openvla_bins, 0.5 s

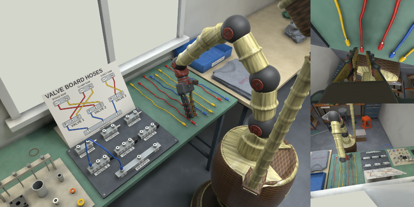R 199 56 1390, 25 96 9, 72 -25 65, 22. Base. Camera 1049, -1 -72 -69

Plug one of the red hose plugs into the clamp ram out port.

133 146 131 128 128 128 42 128 128 128
